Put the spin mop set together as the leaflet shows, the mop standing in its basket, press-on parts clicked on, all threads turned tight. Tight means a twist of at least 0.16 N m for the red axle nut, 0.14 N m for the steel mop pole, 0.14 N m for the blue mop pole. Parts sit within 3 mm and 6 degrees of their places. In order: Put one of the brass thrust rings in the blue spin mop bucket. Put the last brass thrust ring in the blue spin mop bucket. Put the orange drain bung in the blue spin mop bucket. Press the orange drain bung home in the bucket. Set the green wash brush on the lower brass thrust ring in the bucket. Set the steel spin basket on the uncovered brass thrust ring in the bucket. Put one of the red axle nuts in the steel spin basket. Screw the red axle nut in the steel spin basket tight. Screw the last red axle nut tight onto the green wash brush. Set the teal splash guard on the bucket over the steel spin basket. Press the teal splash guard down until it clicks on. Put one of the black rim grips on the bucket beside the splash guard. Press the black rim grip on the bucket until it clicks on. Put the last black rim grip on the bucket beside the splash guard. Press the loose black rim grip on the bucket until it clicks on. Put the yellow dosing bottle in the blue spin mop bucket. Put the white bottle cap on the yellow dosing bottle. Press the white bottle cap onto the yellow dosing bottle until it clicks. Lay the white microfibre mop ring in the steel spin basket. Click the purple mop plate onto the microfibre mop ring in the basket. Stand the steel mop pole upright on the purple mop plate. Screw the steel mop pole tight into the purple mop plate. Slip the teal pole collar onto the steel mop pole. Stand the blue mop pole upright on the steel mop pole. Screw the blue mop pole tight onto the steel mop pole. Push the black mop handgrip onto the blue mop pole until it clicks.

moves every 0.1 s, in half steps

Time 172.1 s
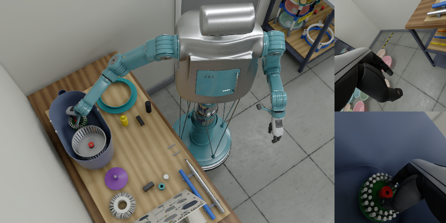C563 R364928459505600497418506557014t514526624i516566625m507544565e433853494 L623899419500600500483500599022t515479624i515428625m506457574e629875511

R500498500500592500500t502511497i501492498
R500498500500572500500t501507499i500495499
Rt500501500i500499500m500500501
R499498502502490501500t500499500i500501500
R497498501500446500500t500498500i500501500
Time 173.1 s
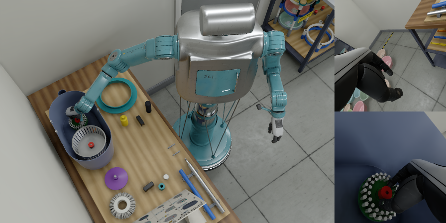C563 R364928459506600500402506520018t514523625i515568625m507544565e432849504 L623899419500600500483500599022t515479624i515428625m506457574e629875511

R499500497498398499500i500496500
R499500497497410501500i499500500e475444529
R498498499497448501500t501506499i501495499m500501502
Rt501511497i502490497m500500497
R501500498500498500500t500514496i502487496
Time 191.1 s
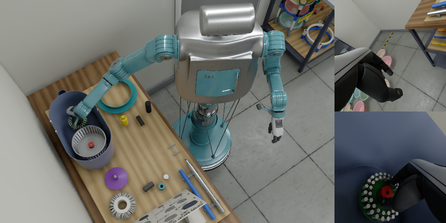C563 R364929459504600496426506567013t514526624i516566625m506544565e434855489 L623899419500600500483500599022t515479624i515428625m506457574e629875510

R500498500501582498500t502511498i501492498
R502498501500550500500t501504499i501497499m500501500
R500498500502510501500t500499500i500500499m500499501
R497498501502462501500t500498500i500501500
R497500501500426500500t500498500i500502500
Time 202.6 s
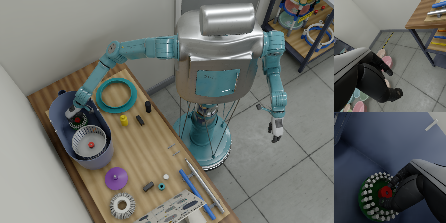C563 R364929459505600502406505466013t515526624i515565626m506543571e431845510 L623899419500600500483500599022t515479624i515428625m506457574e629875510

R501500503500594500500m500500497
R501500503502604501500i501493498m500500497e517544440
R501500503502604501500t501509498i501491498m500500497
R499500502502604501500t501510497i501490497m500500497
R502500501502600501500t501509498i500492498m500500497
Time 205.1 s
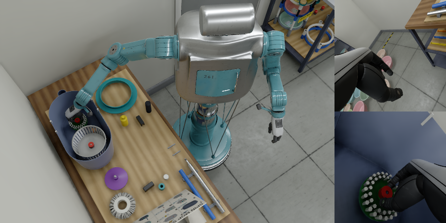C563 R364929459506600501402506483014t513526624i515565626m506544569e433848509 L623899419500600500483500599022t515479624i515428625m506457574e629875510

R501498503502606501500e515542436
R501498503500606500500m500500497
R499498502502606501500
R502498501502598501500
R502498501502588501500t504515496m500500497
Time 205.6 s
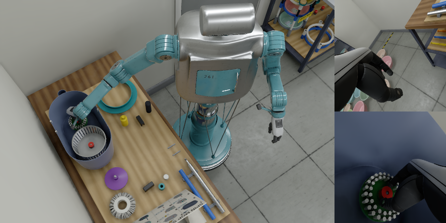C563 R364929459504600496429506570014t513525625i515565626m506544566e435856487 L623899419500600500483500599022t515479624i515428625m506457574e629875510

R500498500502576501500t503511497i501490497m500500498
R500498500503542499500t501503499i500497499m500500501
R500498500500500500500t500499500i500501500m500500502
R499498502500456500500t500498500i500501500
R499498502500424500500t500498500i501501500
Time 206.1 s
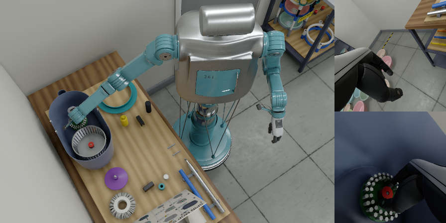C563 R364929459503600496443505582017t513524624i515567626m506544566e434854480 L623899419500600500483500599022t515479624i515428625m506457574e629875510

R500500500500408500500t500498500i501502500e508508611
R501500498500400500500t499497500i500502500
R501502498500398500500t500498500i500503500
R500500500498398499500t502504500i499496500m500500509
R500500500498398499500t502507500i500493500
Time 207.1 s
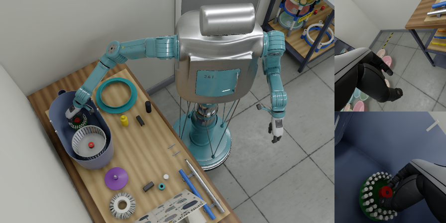C563 R364929459505600503408506461014t515526624i515566626m507544574e430844510 L623899419500600500483500599022t515479624i515428625m506457574e629875510

Rt501514497i503483496
Rm500500497
R500500500500506500500m500500497
R502500501500538500500t500514496m500500497
R502500501500578500500m500500497
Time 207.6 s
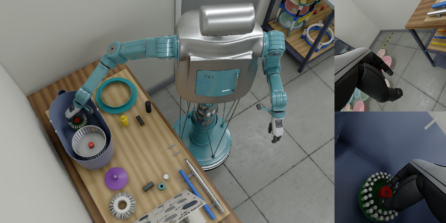C563 R364929459505600501405506471013t514526624i516565626m507544569e432846510 L623899419500600500483500599022t515479624i515428625m506457574e629875510

R501500503500600500500
R501500503502606501500t503514496m500500497e512540432
R501500503502606501500
R502500501502604501500i501485495m500500497
R502500501501596498500
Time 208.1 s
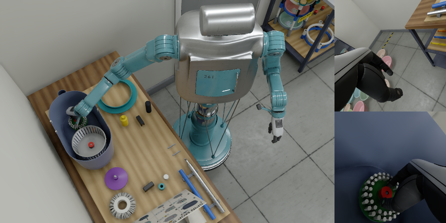C563 R364929459504600496420505559013t514526624i516564626m507544566e435856492 L623899419500600500483500599022t515479624i515428625m506457574e629875510

R500498500501588498500m500500497
R500498500500570500500t502509498i501491498m500500499
R503498499502534501500t501502500i501499500m500500501
R501498498502492501500t502499500i500501500
R500500500500448500500t502498500i500501500
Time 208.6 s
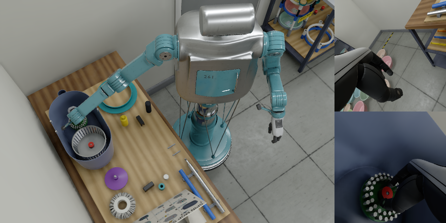C563 R364929459502600496452505587015t512525624i515566626m507544565e433853476 L623899419500600500483500599022t515479624i515428625m506457574e629875510

R500500500500418500500t501498500i500501500
R500500500500406500500t500497500i500502500
R500500500498402499500t500497500i500503500e501486603
R498500499498400499500
R498500499500398500500t502505500i500493499m499499509
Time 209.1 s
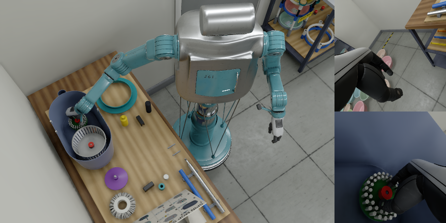C563 R364929459505600499403505522020t513521624i515569626m507544565e435853502 L623899419500600500483500599022t515479624i515428625m506457574e629875511

R499500497498398499500i500492499
R499498497498408499500i500492499
R498498499497446501500t501500500i501496499
Rt500504499i501491498m500501500
R501500498500498500500t500509498i502486496m500500497
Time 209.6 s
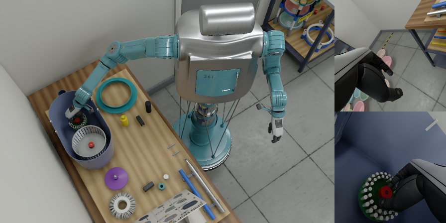C563 R364929459505600502408505461015t515525624i515566626m506543574e431845511 L623899419500600500483500599022t515479624i515428625m506457574e629875511

Rt501512497i502485496
R500500500500510500500t502516496i503481494m500500497
R502500501501548498500t502521493i504476491m500500497e512526489
R502500501501584498500t503522493i504476491m500500497
R501500503500588500500t505523493i504475491m500500497
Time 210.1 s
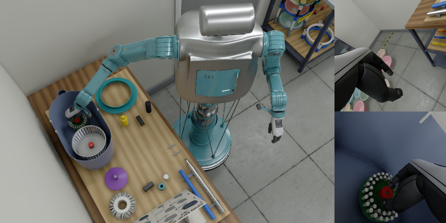C563 R364929459506600500401506491013t510526623i515565626m506543569e434850508 L623899419500600500483500599022t515479624i515428625m506457574e629875510

R501498503501576503500t508523494m500500497
R500498500502568501500t509522493m500500497
R501498498500560500500t508516496i503484495
R502498497500536500500t504505499i501496499m500500501
Rt503499500i500501500m500500502
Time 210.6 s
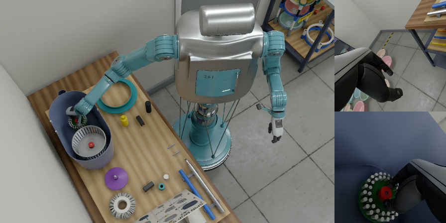C563 R364929460505600498410506543011t506527623i516563625m506543566e436856497 L623899419500600500483500599022t515479624i515428625m506457574e629875510

Rt503498500i499502500
R499498497500504500500t503497501i499502500
Rt502498500i499502499
Rt501498500
Ri500501500
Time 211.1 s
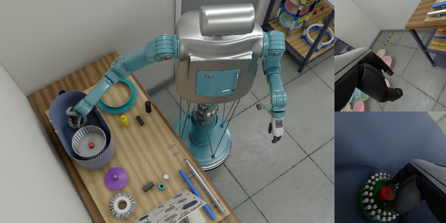C563 R364929459505600497411506545017t509524623i515567625m506543567e436856496 L623899419500600500483500599022t515479624i515428625m506457574e629875510

Rt502500500i500502500m500500502
R500500500500496500500t503501501
R500500500500484500500t503501501m500500502
R500500500500456500500m500500502
R500502500500428500500m500500502e492474557
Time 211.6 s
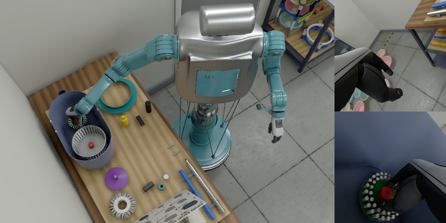C563 R364929459505600498405506531017t512524624i515569625m506543570e436855500 L623899419500600500483500599022t515479624i515428625m506457574e629875510

R500502500500416500500
R498500499500422500500
R498498499499452502500t501501500m500500501
hold
R501500498498498499500
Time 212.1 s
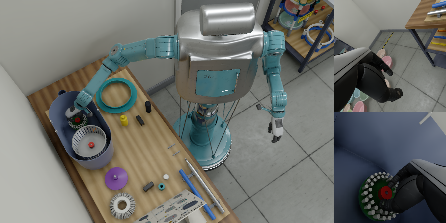C563 R364929459505600501402505479017t512524624i515569625m506543571e433848509 L623899419500600500483500599022t515479624i515428625m506457574e629875511

hold
hold
Rt502504500i500498500m500501503
Rt502505500i500496500
Rt502500500
Ri500496500m500500501
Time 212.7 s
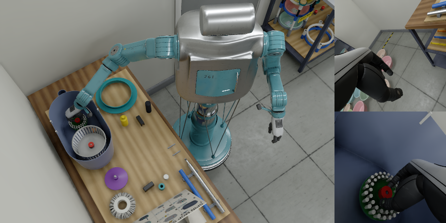C563 R364929459505600501402505479016t514524625i515567625m506544574e433848509 L623899419500600500483500599022t515479624i515428625m506457574e629875511

Rt502507499i501496499
Rt502517496i502488497m500500497
Rt502520495i502486496
Rt502518495i502486496m500500497
R498500499500502500500i502485496m500500497
R498500499500512500500m500500497
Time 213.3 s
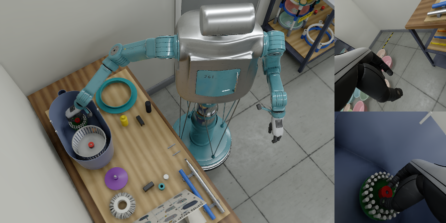C563 R364929459505600501402505480013t514527624i515566625m507544571e433848509 L623899419500600500483500599022t515479624i515428625m506457574e629875511

R500500500500522500500t503520494i502483495m500500497
R500500500500528500500t504523493i503481494m500500497
R499500502500530500500t505525492i503479492m500500497
R499500502500528500500t507524492m500500497
R499500502503528499500m500500497
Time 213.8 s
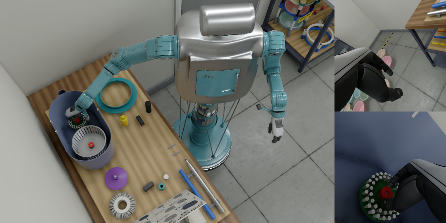C563 R364929459505600499400505502012t509527624i516565625m507544566e435852506 L623899419500600500483500599022t515479624i515428625m506457574e629875510

R501500503503528499500t510524492i502480493m500500497
R500498500500526500500
R499498497498516499500
hold
hold
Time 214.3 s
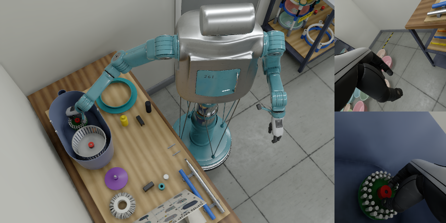C563 R364929460506600499402506520011t510528624i515564624m507544563e436854503 L623899419500600500483500599022t515479624i515428625m506457574e629875511

Rt507517496i502487496m500501500
Rt502505499i501496499m500501500
Rt500499500i500501500m500499500
Rt500499500i500501500m500499500
Rt501499500i500502500
Rt501499500
Rt502499500i500501500
hold
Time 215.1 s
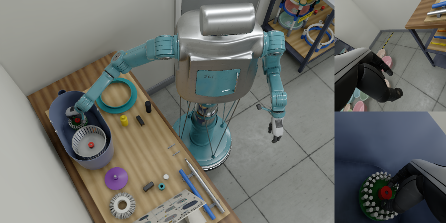C563 R364929459506600499402506520016t509524624i515568625m507544563e435854503 L623899419500600500483500599022t515479624i515428625m506457574e629875511

hold
R500500500500496500500
R500500500500488500500t501501499
R500500500502472501500
R500502500500458500500e492478528
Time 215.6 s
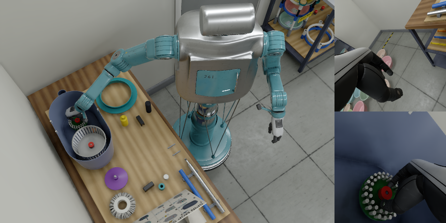C563 R364929459505600500400505505016t511524623i515568625m507544563e435853505 L623899419500600500483500599022t515479624i515428625m506457574e629875511

R500502500500450500500t501502500
R500500500500454500500t505501500m500500511
R500500500500472500500t505506500i501494499m500500509
Rt504508499i501492498m500501503
Rm500500497
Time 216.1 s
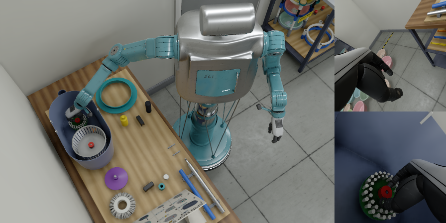C563 R364929459505600502402506479014t514526624i516567625m507544570e433848509 L623899419500600500483500599022t515479624i515428625m506457574e629875511

Rt501507499i501493499
Rt501505499i501495499m500500497
Rt500504500i500496500m500500497
R501500498t501503500i500498500m500501498
R501502498t501502500i500499500
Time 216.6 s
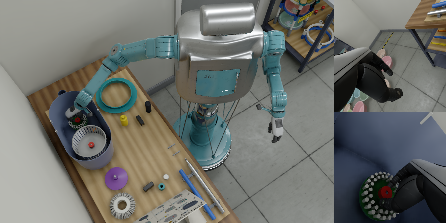C563 R364929459505600502402506479015t514526624i515567625m507544565e433848509 L623899419500600500483500599022t515479624i515428625m506457574e629875511

R501502498m500500501
Rm500500502
Rt501501500i500499500m500500503
Rt501500500
Rt501506499i501494499m500500502
Rt502514496i502485496
Rt502523493i503478492m500500498
Ri503478492m500500497
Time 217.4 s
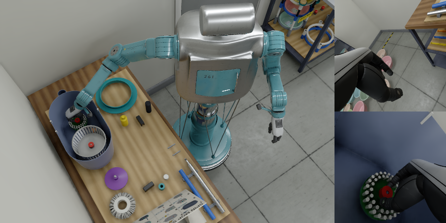C563 R364929459505600502402506479012t514527624i516566625m507544568e433848509 L623899419500600500483500599022t515479624i515428625m506457574e629875511

R500500500500506500500t503524492i503476491
R500500500500518500500t504525492m500500497
R500500500500526500500
R501500503500528500500m500501498
R501500503500528500500
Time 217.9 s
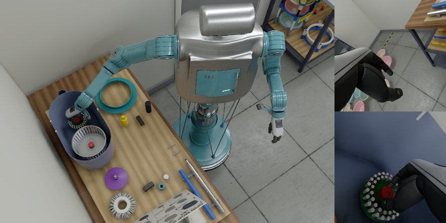C563 R364929458505600500400505494012t510527624i515565625m507544564e434851507 L623899419500600500483500599022t515479624i515428625m506457574e629875511

R501500503500528500500
R501500506500530500500t510525492m500501499
R501500506503530499500
R501500506503522499500
R500500504500512500500t512525492
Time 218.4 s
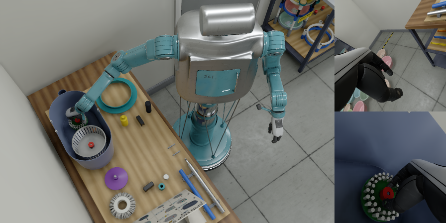C563 R364929458505600499402505517013t508527623i515565625m507546563e436854503 L623899419500600500483500599022t515479624i515428625m506457574e629875511

hold
hold
R501500503503492499500t509519495i502484495
R501500503503480499500t503506499i501495499
R501498503500474500500t499499500i500501500
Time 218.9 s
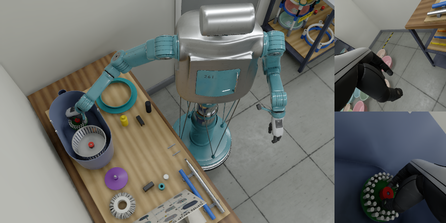C563 R364929459505600500401505512014t509527624i515565625m507546563e435853504 L623899419500600500483500599022t515479624i515428625m506457574e629875511

R501496503500480500500t499499500i500501500
R501484503500506500500t498498500i500502500
R500470500500532500500t499498500i500502500e496498495
R501466498500528500500t499498500e494494498
R500468500t502498500m500499503
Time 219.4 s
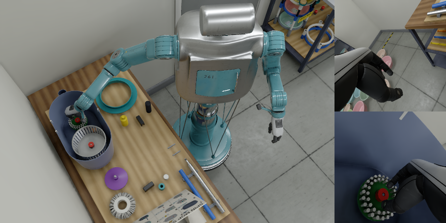C563 R364924459505600499402505519018t508524624i515569625m507546563e435852505 L623899419500600500483500599022t515479624i515428625m506457574e629875510

R499482502t504499500m500499506
R500494500t506499500i500501500
Rt505500500m499500506
Rm499500505
Ri500501500m500499504
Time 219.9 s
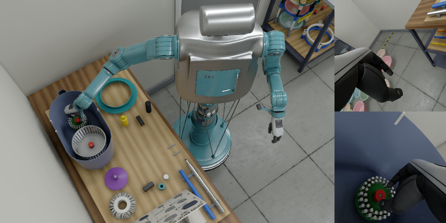C563 R364922459505600499402505520019t514523624i515570625m506544571e434851506 L623899419500600500483500599022t515479624i515428625m506457574e629875510

Rt501497501i500506501m500499506
Rt501486502i500517502m499503522
Rt501474501i503526501m498525544
Rt501470499i506525499m497555547
Rt500477497i505518497m500554530
